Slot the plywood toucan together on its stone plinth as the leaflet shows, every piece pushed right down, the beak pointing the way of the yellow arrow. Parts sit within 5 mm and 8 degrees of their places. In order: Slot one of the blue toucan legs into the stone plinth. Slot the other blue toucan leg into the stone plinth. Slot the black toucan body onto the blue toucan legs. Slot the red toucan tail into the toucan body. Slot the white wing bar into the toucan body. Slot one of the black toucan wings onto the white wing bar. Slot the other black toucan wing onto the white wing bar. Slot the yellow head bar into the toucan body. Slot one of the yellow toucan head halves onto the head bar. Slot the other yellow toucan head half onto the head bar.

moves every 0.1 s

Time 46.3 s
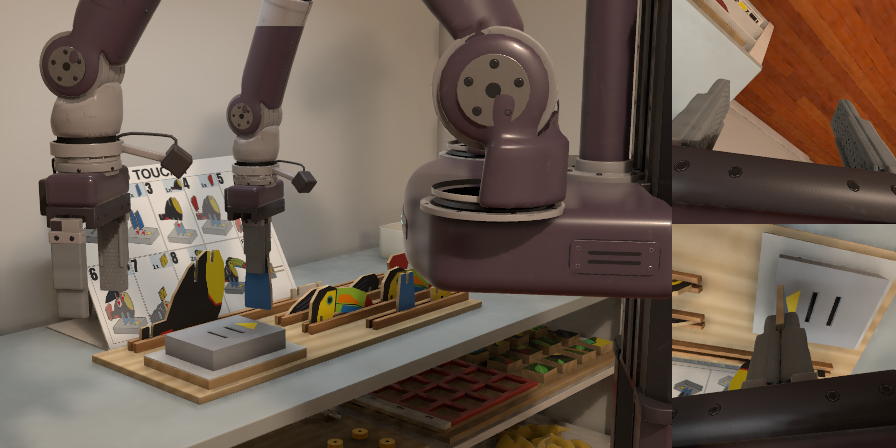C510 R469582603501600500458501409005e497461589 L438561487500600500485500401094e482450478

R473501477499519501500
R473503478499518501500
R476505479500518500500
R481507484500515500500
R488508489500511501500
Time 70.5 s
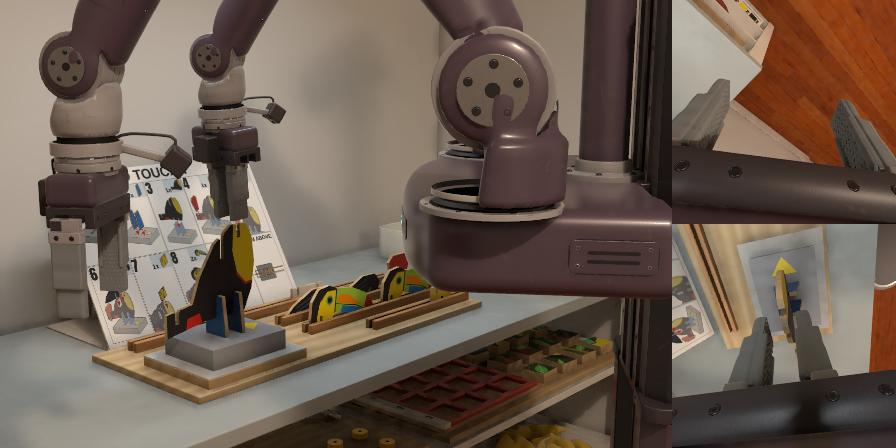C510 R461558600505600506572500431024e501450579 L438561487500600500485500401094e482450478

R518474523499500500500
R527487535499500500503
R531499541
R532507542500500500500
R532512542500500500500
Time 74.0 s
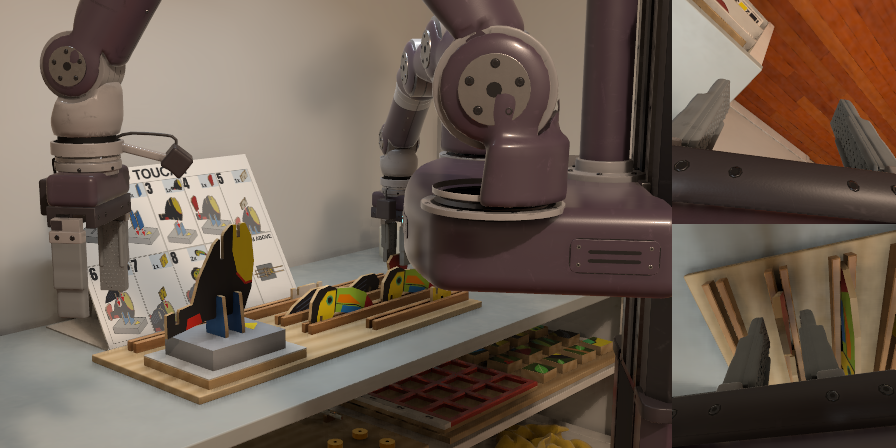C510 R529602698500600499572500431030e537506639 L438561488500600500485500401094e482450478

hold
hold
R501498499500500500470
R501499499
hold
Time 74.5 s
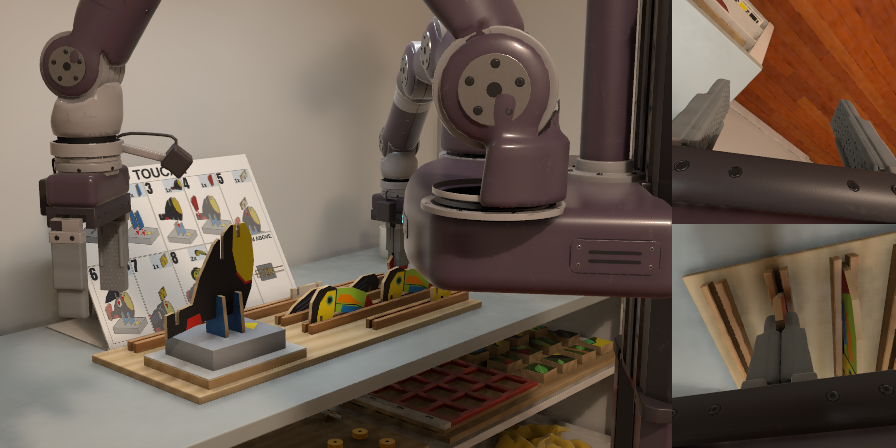C510 R529602698500600500572500431005e537507639 L438561488500600500485500401094e482450478

hold
hold
hold
R500486498
R499472497500501500500
R494460488500505499500
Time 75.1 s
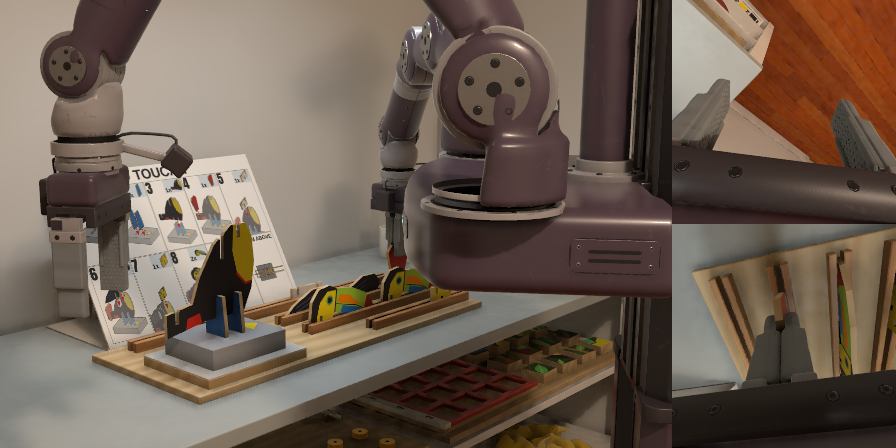C510 R528595697500600500571500429005e537502639 L438561488500600500485500401094e482450478

R486456478499510500500
R479460468499513500500
R474468462499515500500
R471475457499515500500
R470480456499515500500
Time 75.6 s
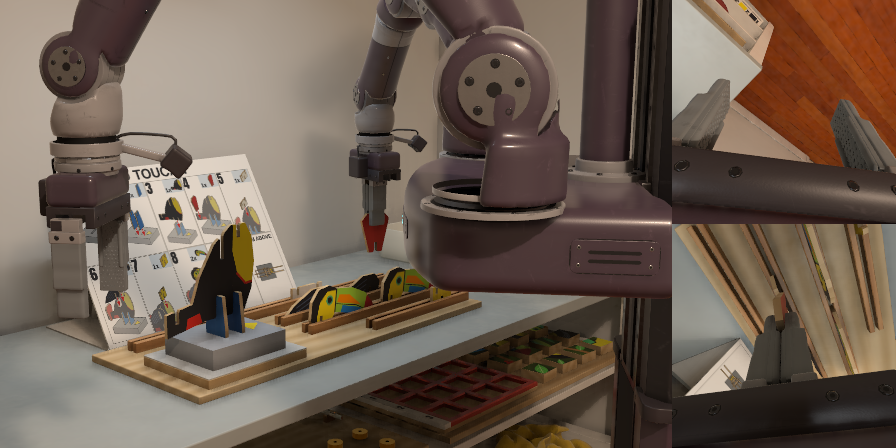C510 R515578679500600501551500414005e530476630 L438561487500600500485500401094e482450478

R469484455499515500500
R468487454499515501500
R468488454499515501500
R467489455499515500500
R465490455499515500500
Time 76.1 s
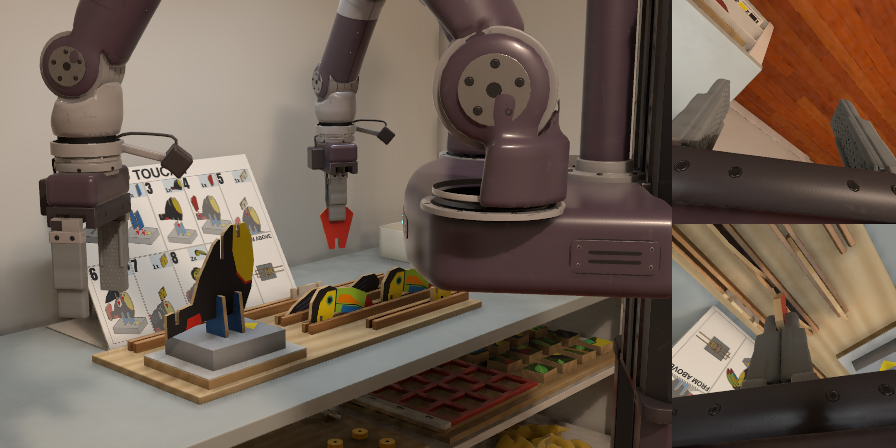C510 R498572657501600501526501403005e520463617 L438561487500600500485500401094e482450478

R465491456499515501500
R463491458499515501500
R462491459499515501500
R460490460499515501500
R459491462499515500500
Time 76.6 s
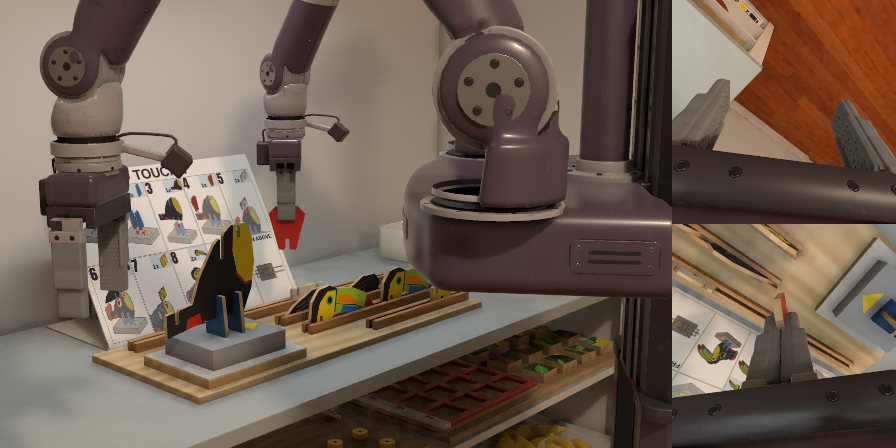C510 R477568636500600501498501400005e510457604 L438561488500600500485500401094e482450478

R457491464499515500500
R455491465500515501500
R455491466500515501500
R456491466499515501500
R456492465499515501500
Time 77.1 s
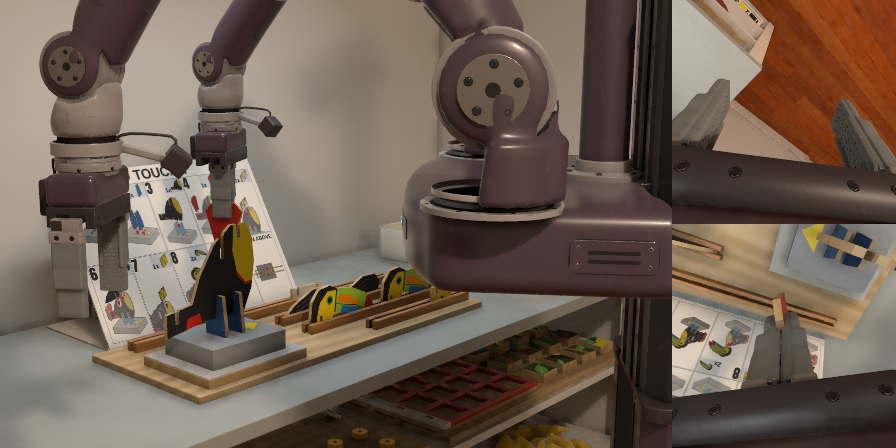C510 R453563620501600500471501404005e498458593 L438561487500600500485500401094e482450478

R458494462500515501500
R464497457500514501500
R472500452500515501500
R484504449500515501500
R496509447499515501500
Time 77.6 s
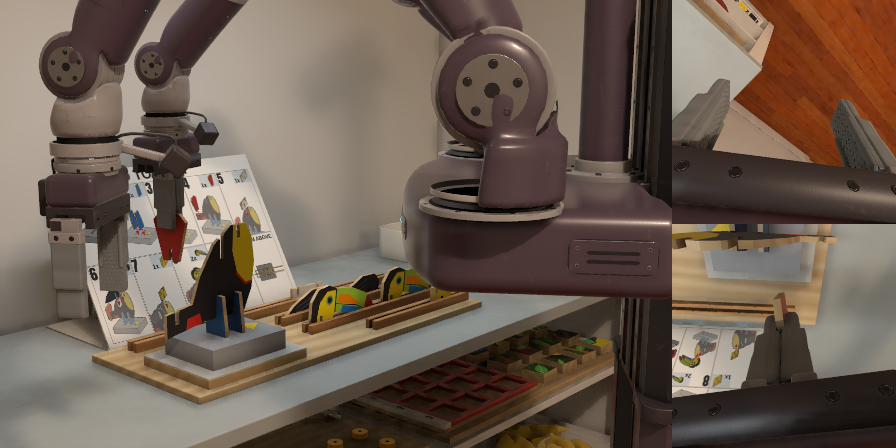C510 R438564596501600501447502415005e489461581 L438561487500600500485500401094e482450478

R507516450499514501500
R512521456499513500500
R511522471499511500500
R507520485499508500500
R504512494
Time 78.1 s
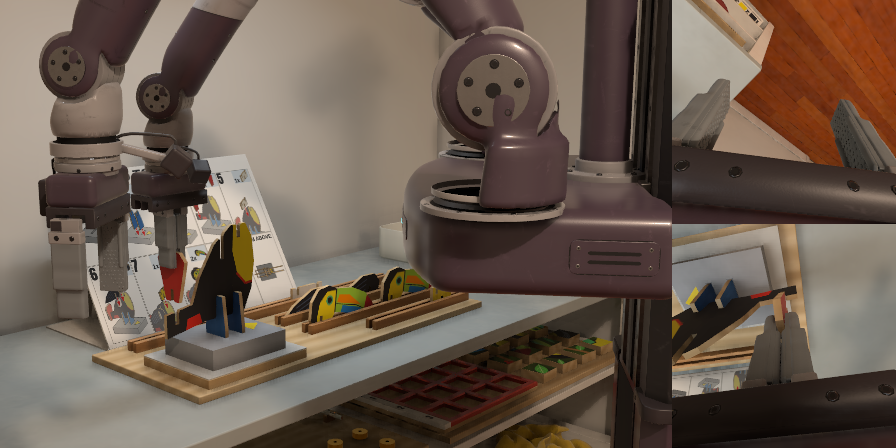C510 R442575580501600500431501427005e487464572 L438561487500600500485500401094e482450478

R502504498500501501500
hold
hold
hold
R502499501500501500500
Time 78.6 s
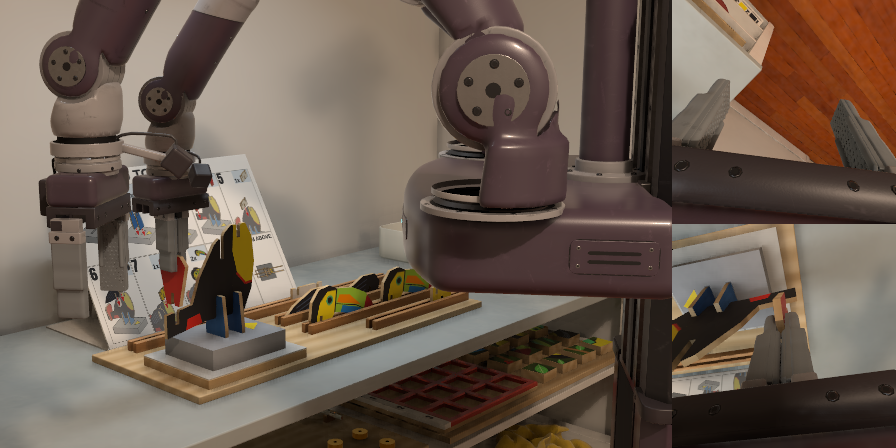C510 R442575580500600500431500428005e487464572 L438561487500600500485500401094e482450478

R502500503499501500500
R502501502
R502502501
R501503500
R501504499
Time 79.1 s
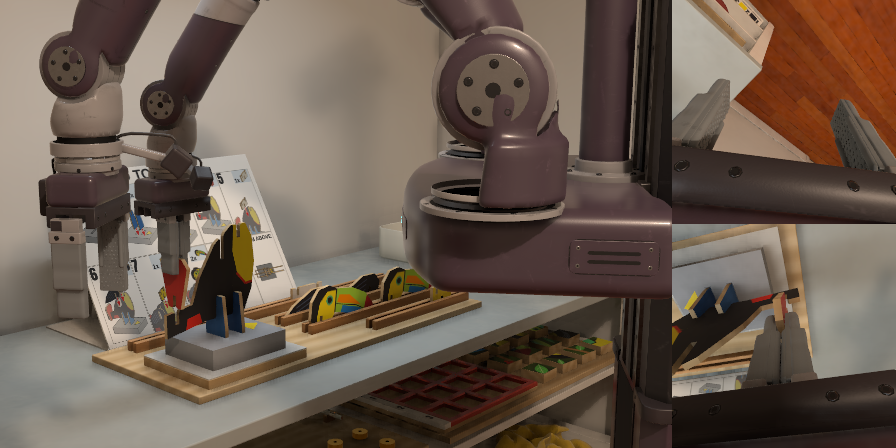C510 R443576581500600500430500428005e486465573 L438561487500600500485500401094e482450478

R501504499
R501505500
R501505500
R501505500
R501504500
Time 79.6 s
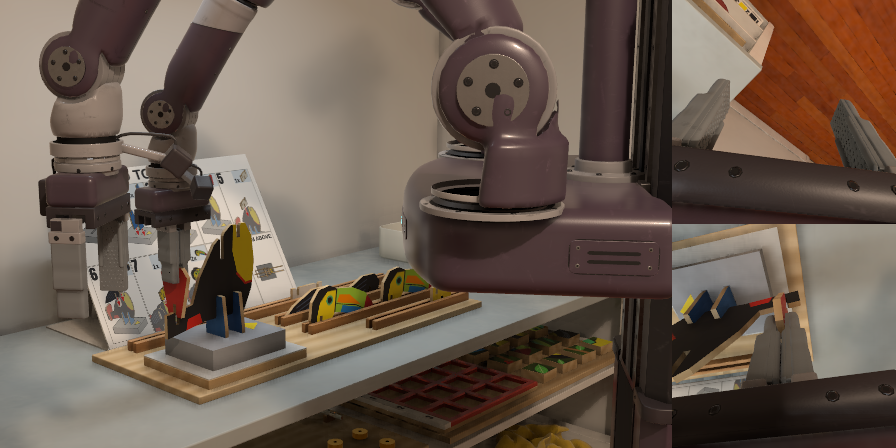C510 R443580581500600500430500428005e485467573 L438561487500600500485500401094e482450478

R501504500
R500505500
R500505500
R501505500
R501505499
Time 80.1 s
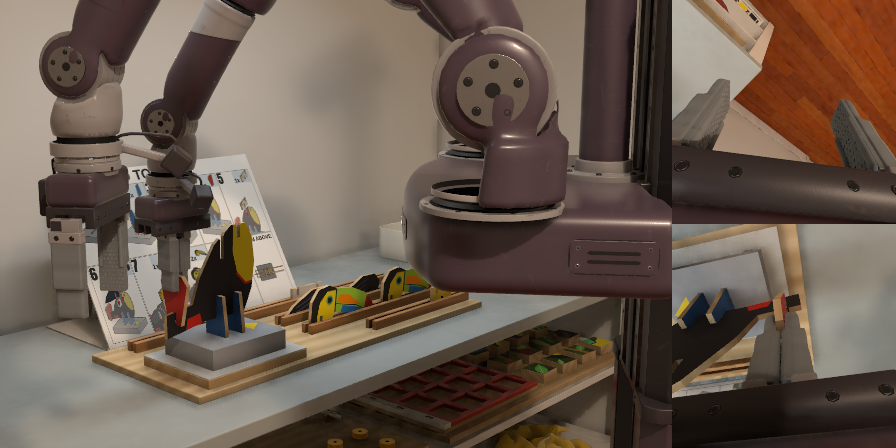C510 R443583581500600500430500428005e484469573 L438561487500600500485500401094e482450478

R501505499
R501504500
R501504500
R501505500
R501505500
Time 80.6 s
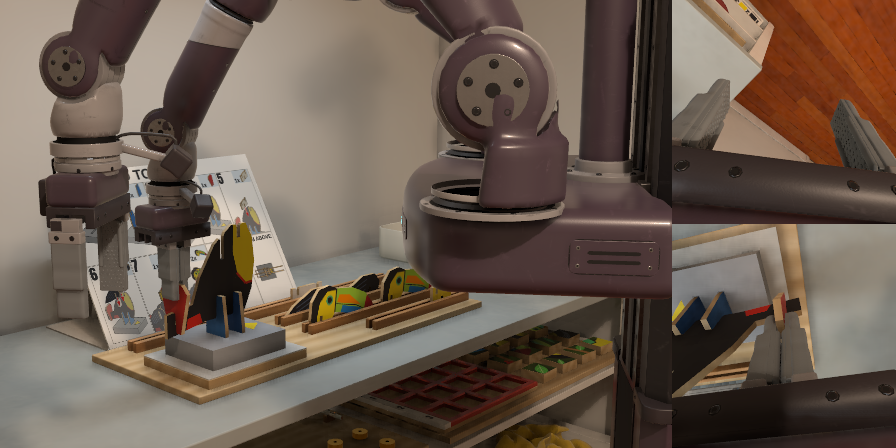C510 R443586581500600500430500428005e483471573 L438561487500600500485500401094e482450478

R501505500
R501505500
R501504500
R501502500
hold
hold
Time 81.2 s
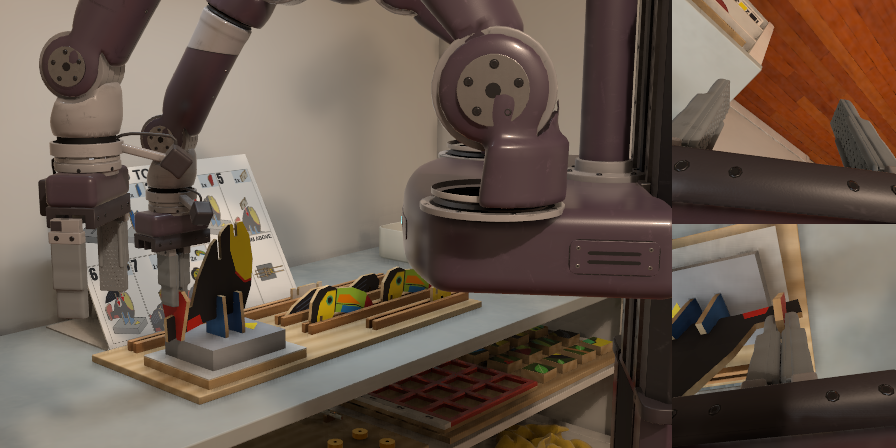C510 R443588581500600500430500428005e482473573 L438561487500600500485500401094e482450478

R502500500500500501515
hold
R502499499
hold
hold
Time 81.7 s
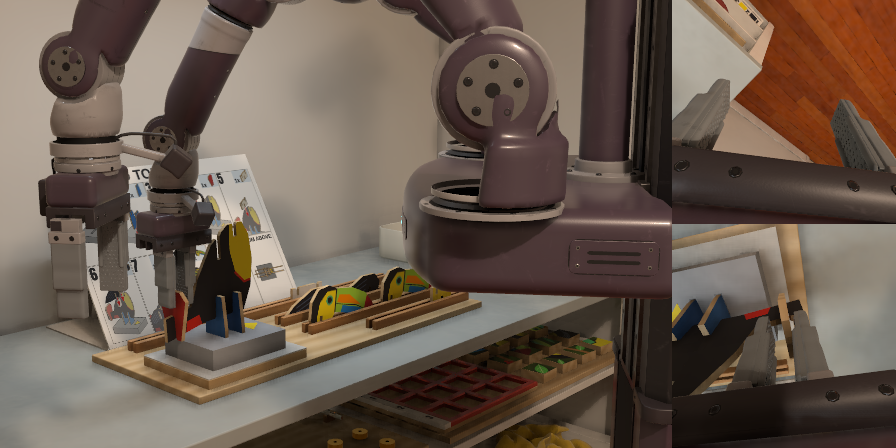C510 R443588581500600500430500428020e482473573 L438561487500600500485500401094e482450478

hold
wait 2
R501487500
R500473501500500500506
R499459505
R496454510500500499514
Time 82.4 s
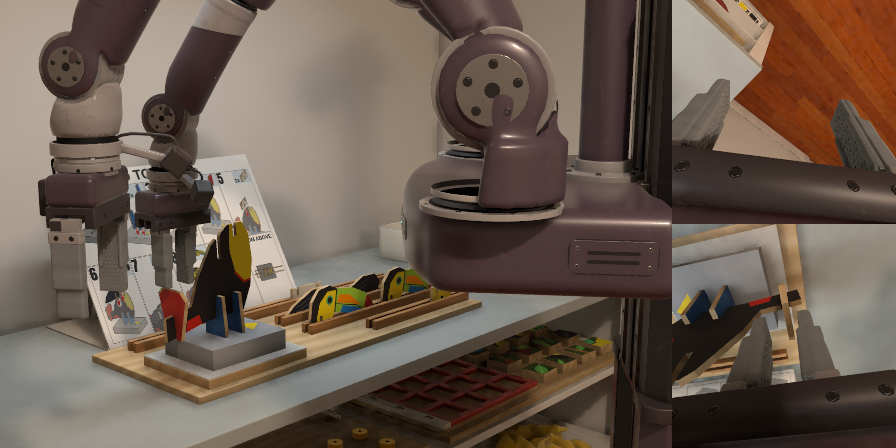C510 R443578582499600500430499428026e486466573 L438561487500600500485500401094e482450478

R492456522
R490464533500500499511
R493476544
R500488550500500500511
R511499551
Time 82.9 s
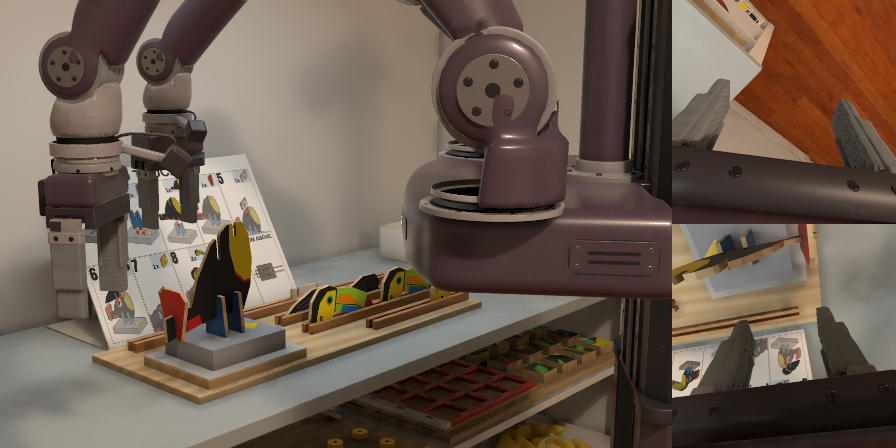C510 R439562600500600499430499428058e490460582 L438561487500600500485500401094e482450478

R520507548501500500510
R527513544
R531517541501500500511
R533519540
R533520539501500500510
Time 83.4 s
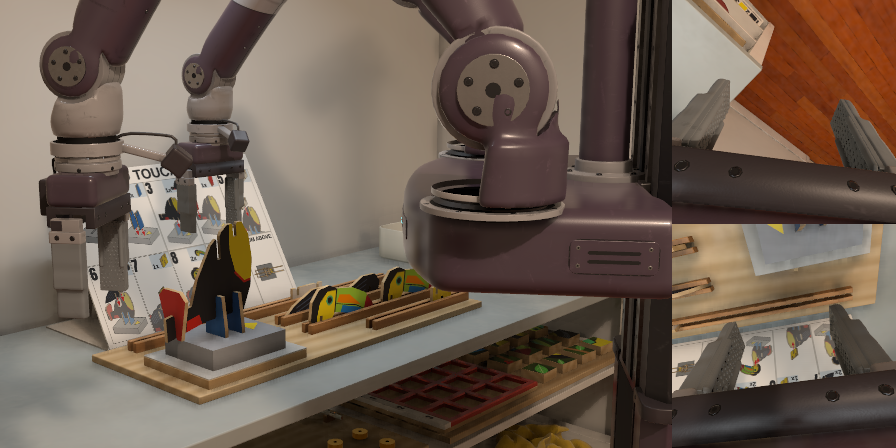C510 R453569623499600499430499428079e495463596 L438561487500600500485500401094e482450478

R533521538
R532522539501500499504
R531521540
R530521540
R528521541
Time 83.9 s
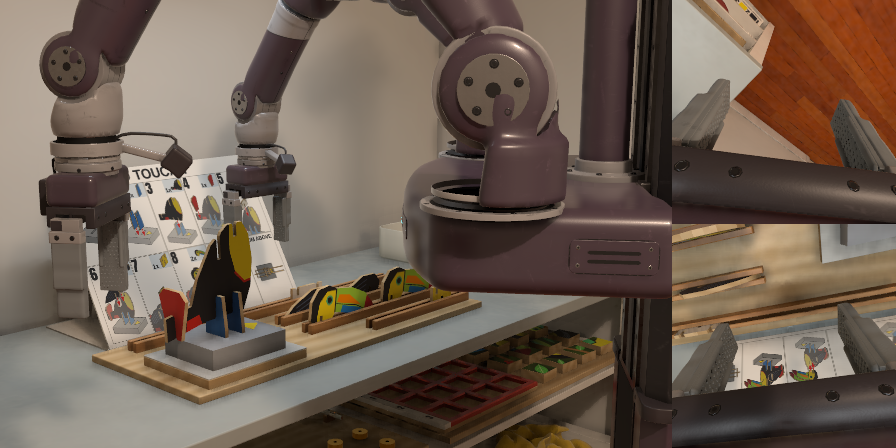C510 R469581643500600499430499428093e501471610 L438561488500600500485500401094e482450478

R526522542
R524522543
R522522543
R521521543
R520520541
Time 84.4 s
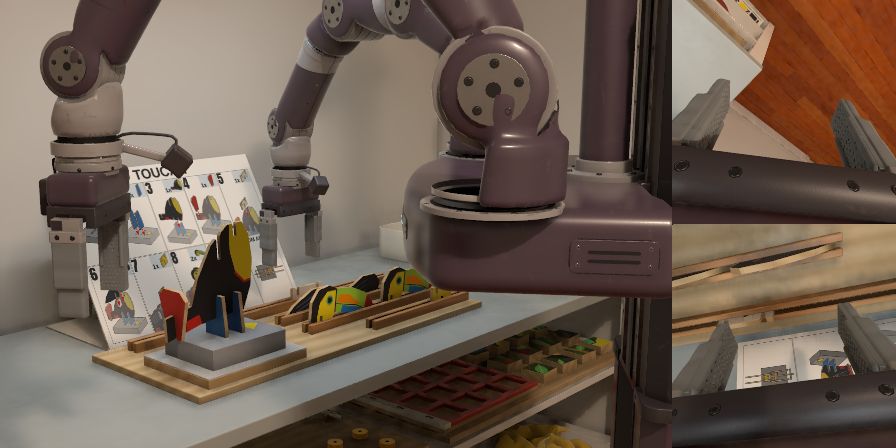C510 R481593666500600499430499428093e508486624 L438561488500600500485500401094e482450478

R517516534
R513511524
R507505513
hold
hold
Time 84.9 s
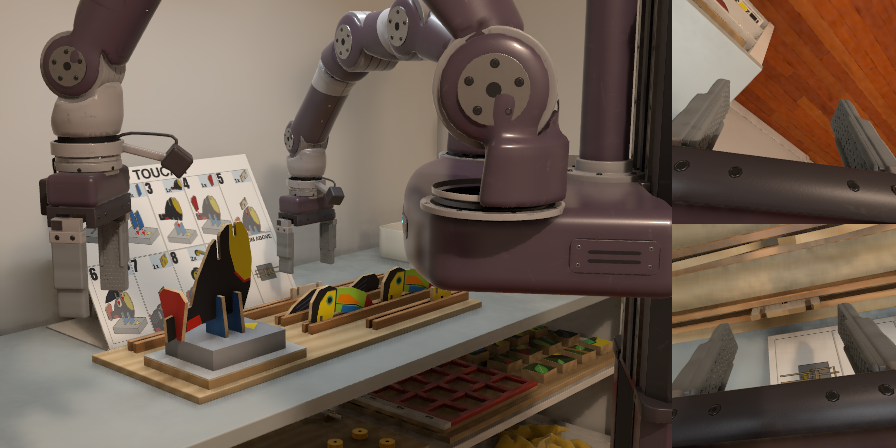C510 R487598677500600499430500428093e512496629 L438561488500600500485500401094e482450478

hold
R500507499
R500515499
R499519499500500499500
R499519499
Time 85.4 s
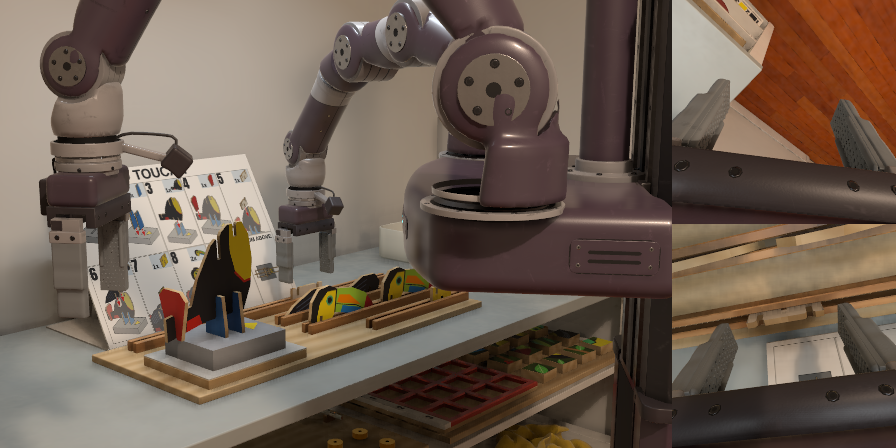C510 R486603677501600499430500428093e511501630 L438561488500600500485500401094e482450478

R500517499
R501513499500500500500
R501507499
R501502499
hold
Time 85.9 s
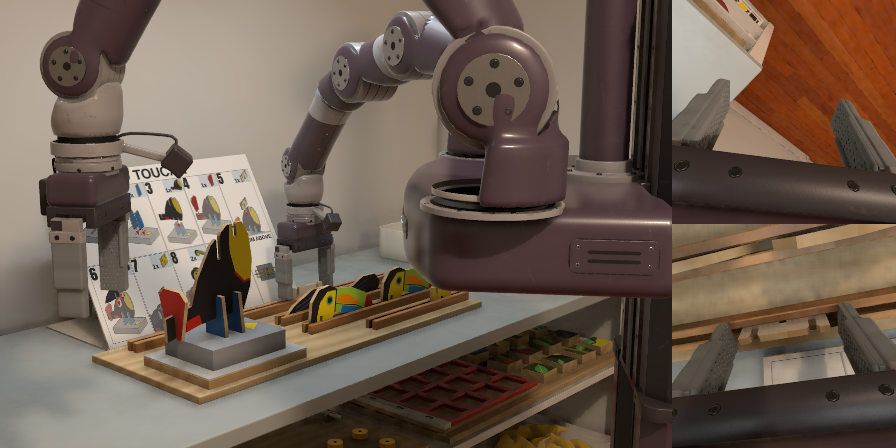C510 R486610677502600499430500428093e511508630 L438561488500600500485500401094e482450478

R501499499500500500460
R501499499500500500460
R501499499500500500460
R501498499500500501490
R501498499500500501490
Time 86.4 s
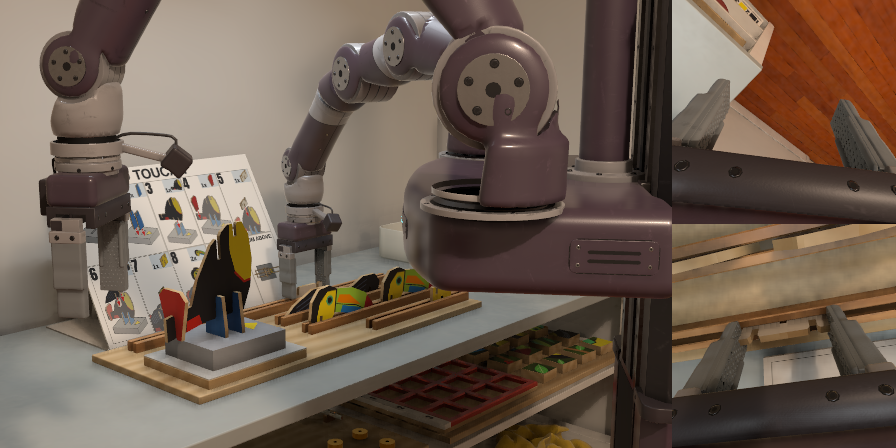C510 R486610677501600499430500428075e511508630 L438561488500600500485500401094e482450478

R501498499501500500490
hold
R500499499500500500500
hold
hold
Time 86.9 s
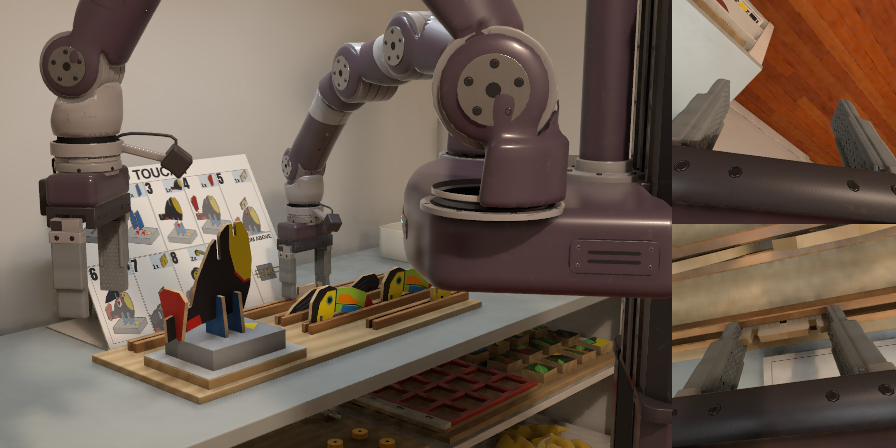C510 R486610677501600499430500428075e511508630 L438561488500600500485500401094e482450478

R501498499
hold
hold
hold
R500486498
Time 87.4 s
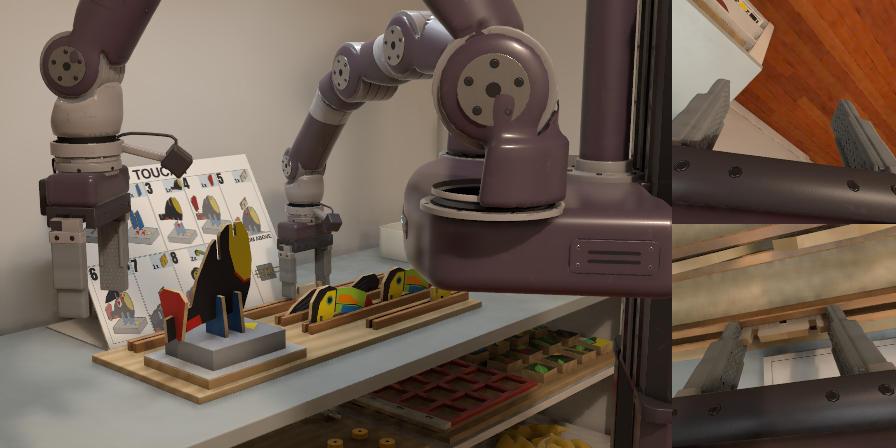C510 R486609677501600499430500428075e511508630 L438561488500600500485500401094e482450478

R500472495500499500500
R497463486500493500500
R493461476500487499500
R490461469499483499500
R489464466499481499500
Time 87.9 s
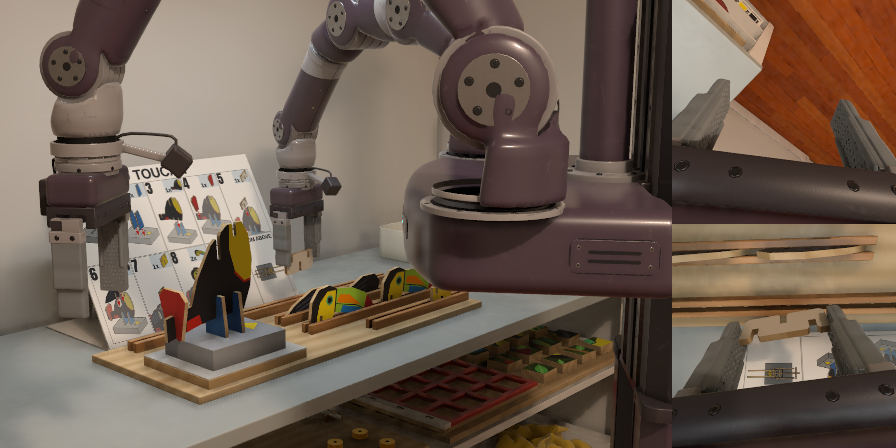C510 R482591667501600500446501416075e509488625 L438561487500600500485500401094e482450478

R489467464499481498500
R489468463499481498500
R489469462499481499500
R489469461499481499500
R489470461499481499500
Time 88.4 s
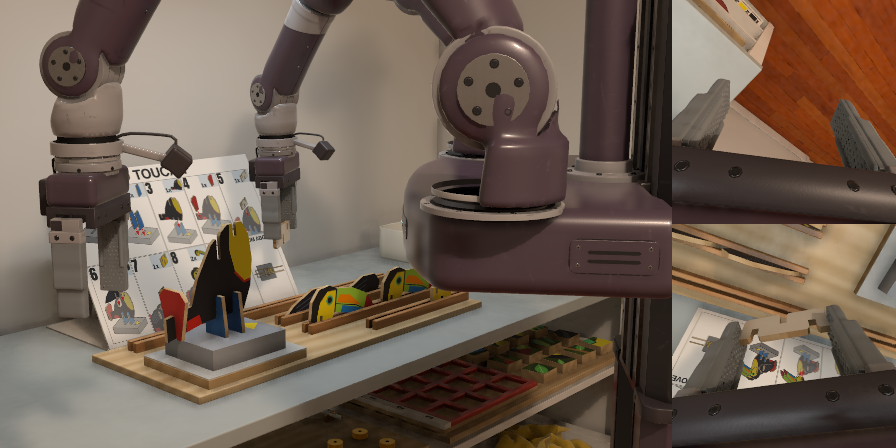C510 R476575648503600501477502403075e506469612 L438561488500600500485500401094e482450478

R488470461499480499500
R487470461499480499500
R487470461499481499500
R488471461499481499500
R489472461499481499500
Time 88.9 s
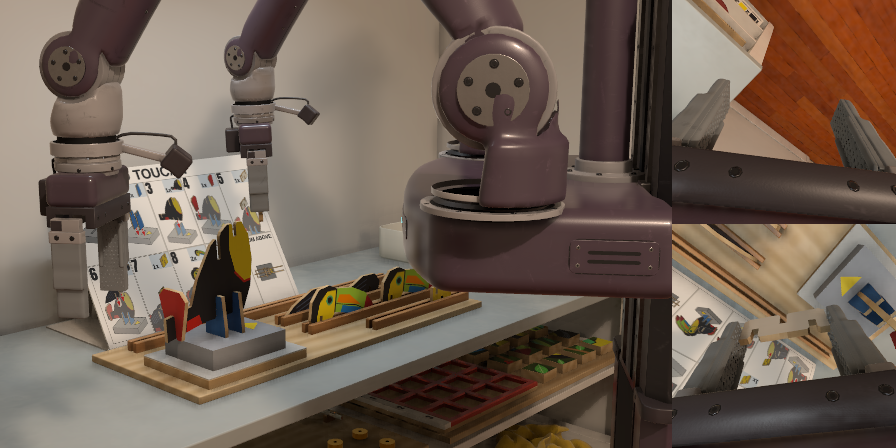C510 R468560629504600503512502401075e505455597 L438561487500600500485500401094e482450478

R488472460499481499500
R487473459499481499500
R487475459499481499500
R487478458499481499500
R486485456499481499500
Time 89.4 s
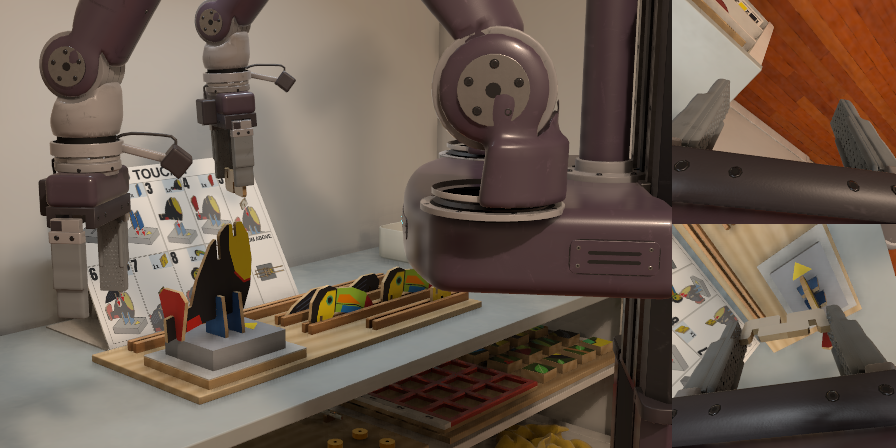C510 R460548608505600504545501411075e506446583 L438561487500600500485500401094e482450478

R486495456499481499500
R488511463499481499500
R492524473499483499500
R496527484499486500500
R499523493500490500500
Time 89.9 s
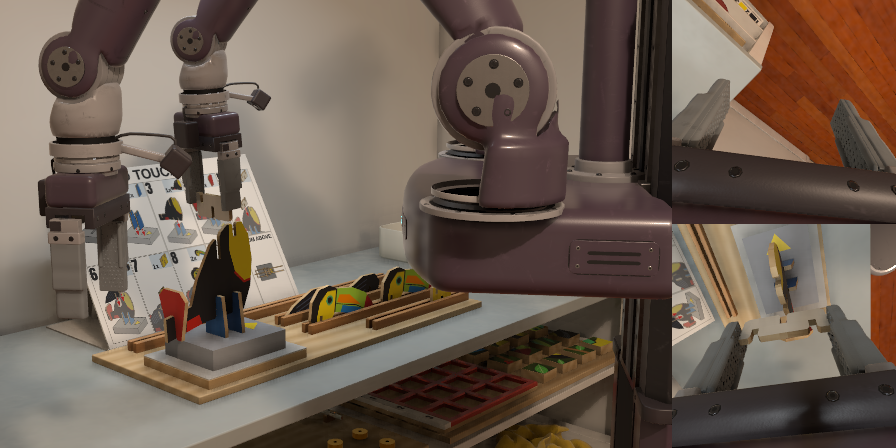C510 R455556594506600505569499428075e500449576 L438561487500600500485500401094e482450478

R501513498500494500500
hold
hold
hold
R501500500
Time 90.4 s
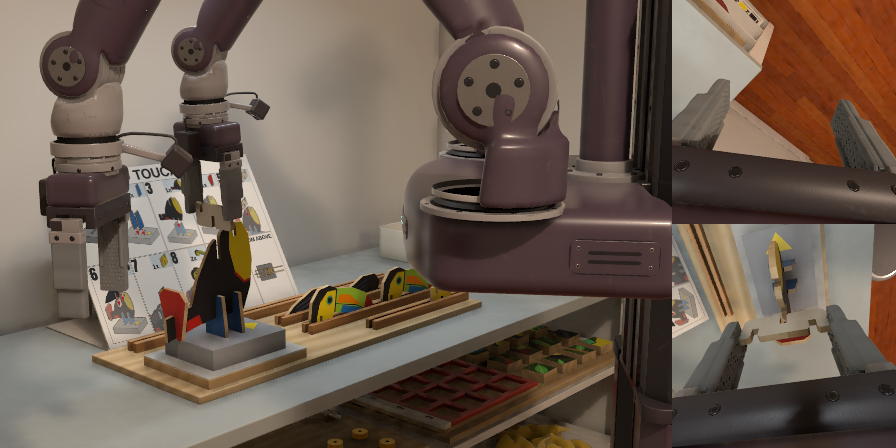C510 R455558594505600505572500430075e499451576 L438561487500600500485500401094e482450478

R501501500499500501500
R502502501499500502500
R503503501
R502504500
R501505499
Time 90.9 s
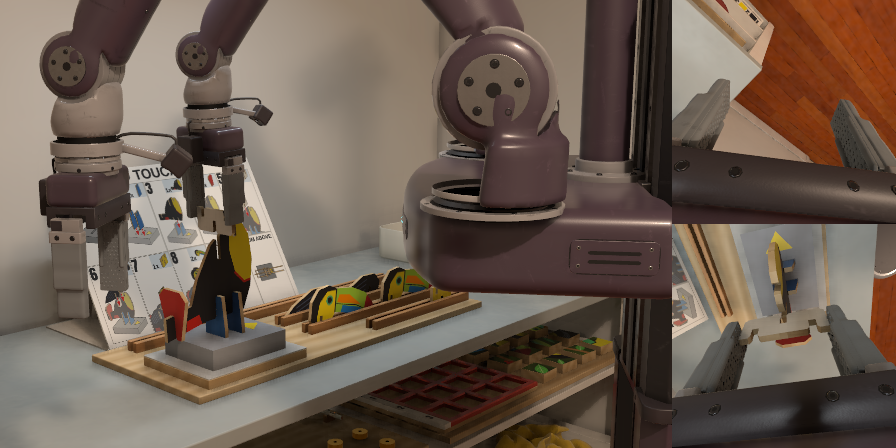C510 R456560594504600504572500430075e499451577 L438561487500600500485500401094e482450478

R501505500
R501505500
R501504500
R501504500
R501504500
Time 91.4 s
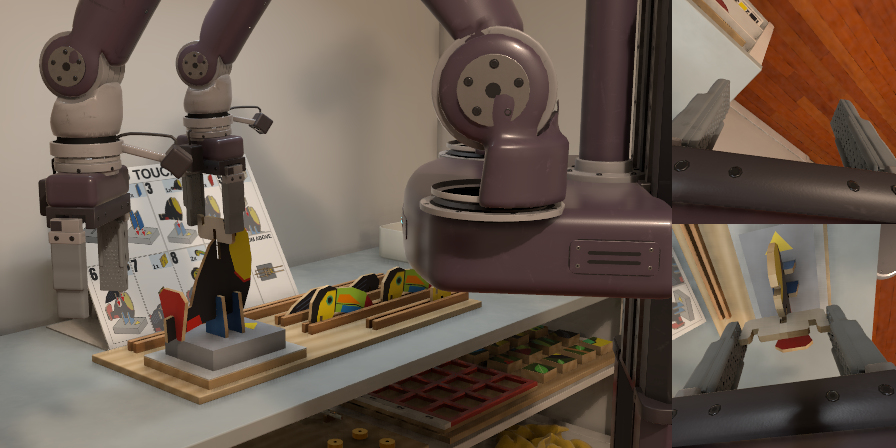C510 R456563594504600504572500430075e497453577 L438561487500600500485500401094e482450478

R502505500
R502505499
R502505499
R501504500
R501504500
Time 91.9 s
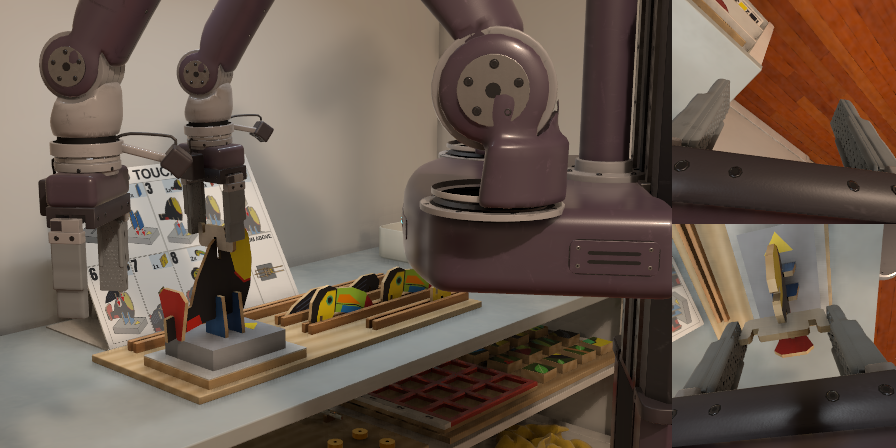C510 R456566594504600504572500430075e496455578 L438561487500600500485500401094e482450478

R501504500
R501505500
R501505500
R502505500
R501504500
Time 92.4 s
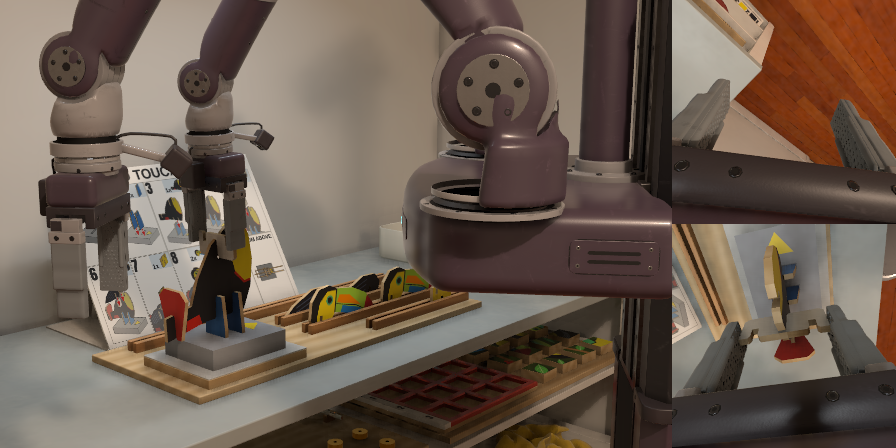C510 R456569594504600504572500430075e495457578 L438561487500600500485500401094e482450478

R501504500
R501504499
R501504499
R501505500
R501505500
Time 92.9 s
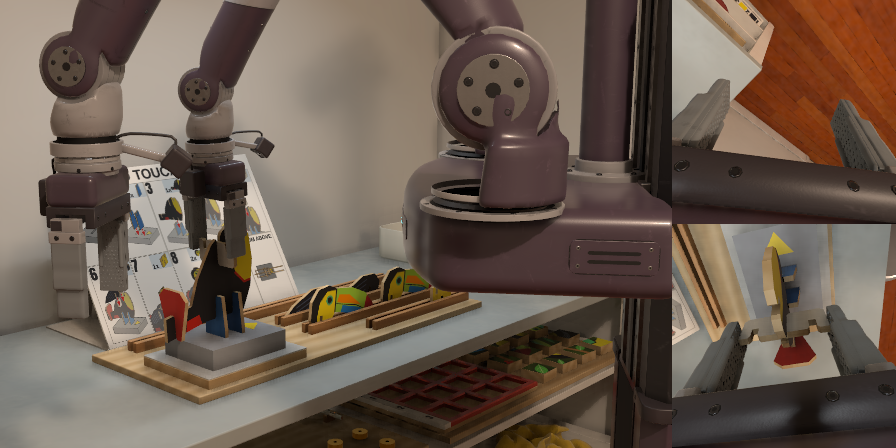C510 R456572594504600504572500430075e494458579 L438561487500600500485500401094e482450478

R501505500
R502504500
R502504500
R501504500
R501504500
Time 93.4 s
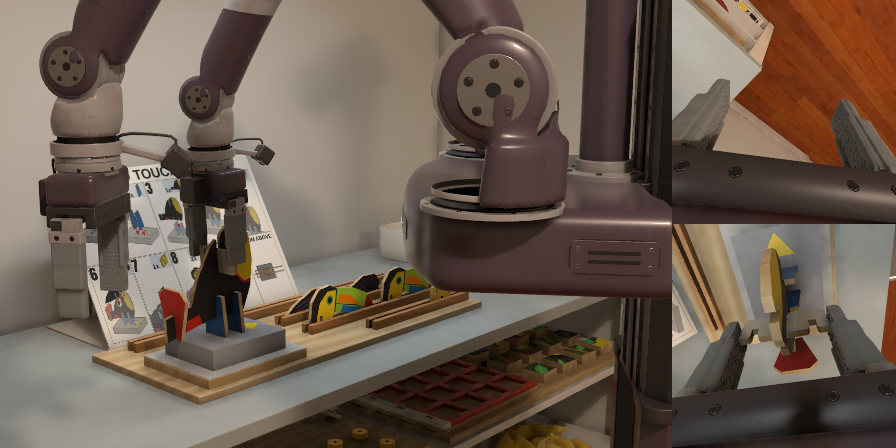C510 R456575595504600504572500430075e493460579 L438561487500600500485500401094e482450478

R502503499
R502503499
hold
hold
R502502499499500500515
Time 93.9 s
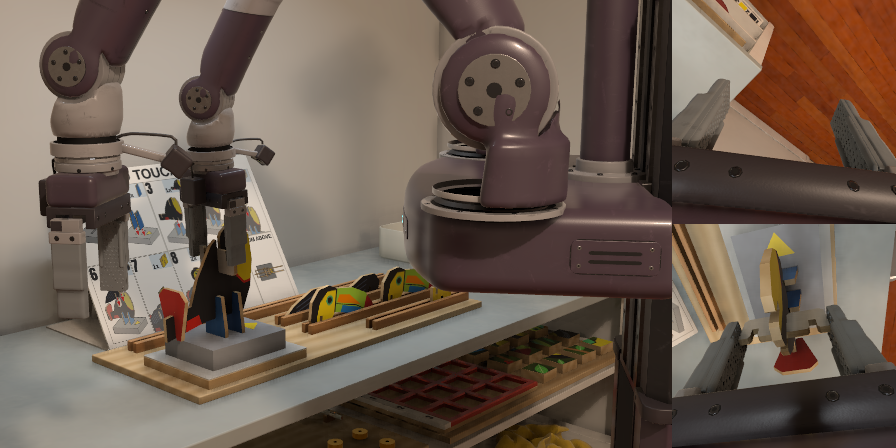C510 R456575594503600504572500430080e492460579 L438561487500600500485500401094e482450478

R502502499
R501500500500500500500
hold
hold
hold
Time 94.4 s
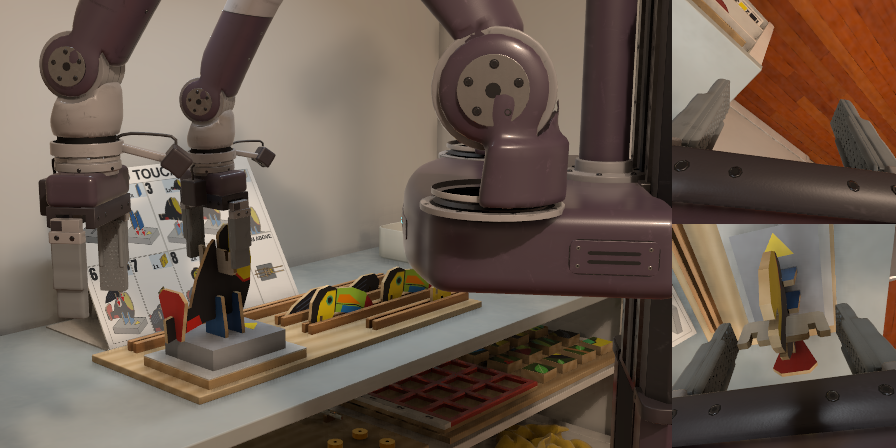C510 R457575594504600504572500430090e492461579 L438561487500600500485500401094e482450478

hold
hold
R500486499
R501474500500500500494
R507472508499500501500
R514478517498500502486
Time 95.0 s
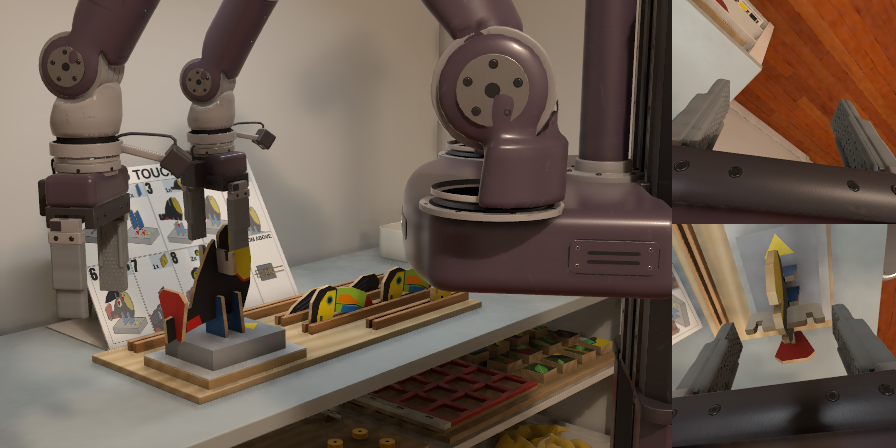C510 R457568596503600503572500430084e497455579 L438561487500600500485500401094e482450478

R523491528497500503500
R531504535496500503486
R536513536496500503500
R538517534496500504486
R539519531496500504500
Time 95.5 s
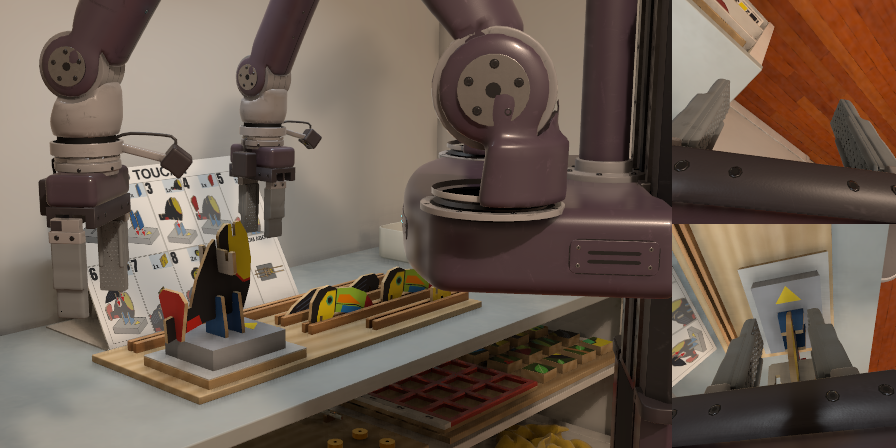C510 R473570612496600496572500430042e506454592 L438561487500600500485500401094e482450478

R539520530496500504488
R537522531496500504500
R534523534496500504500
R528524538496500504500
R522525541497500504500
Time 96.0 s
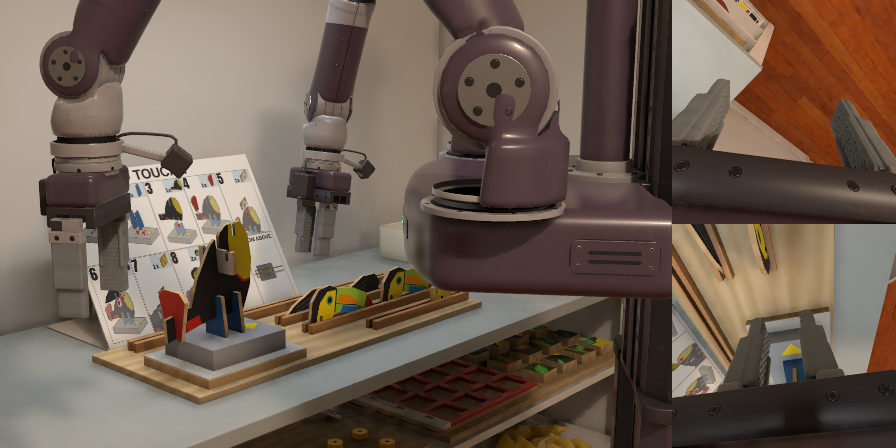C510 R491581629488598487572500431030e516463609 L438561487500600500485500401094e482450478

R512525543497500504500
R504524542497500504500
R498522534497500503500
R496518522498500502500
R497510510
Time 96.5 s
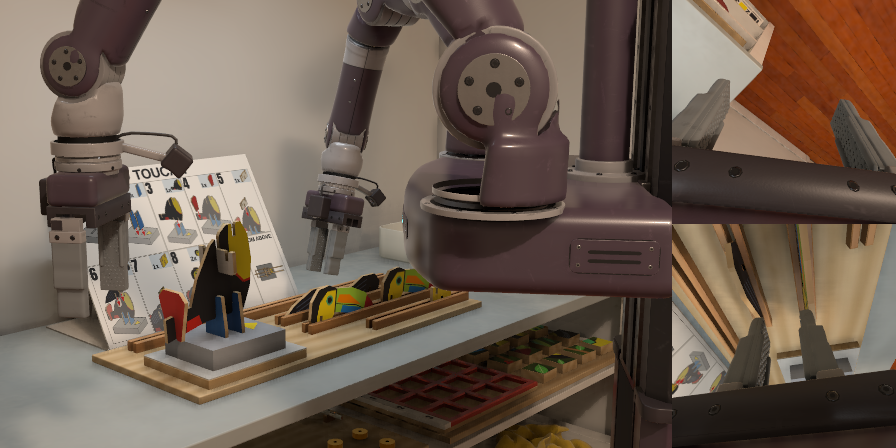C510 R493594648482596480572499431030e520480624 L438561488500600500485500401094e482450478

hold
hold
R501499499
R501498500
R499494503
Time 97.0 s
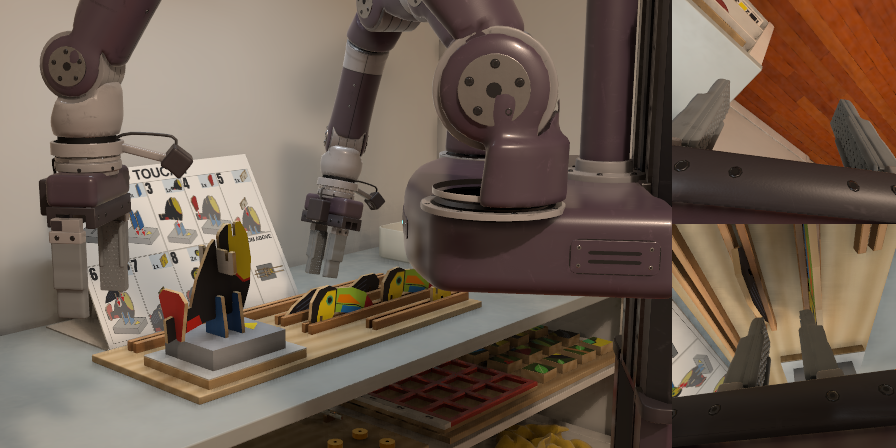C510 R493594649482597481572500431030e520481624 L438561487500600500485500401094e482450478

R497492507
R495502513
R493515516
R493524512
R494527504500500500500
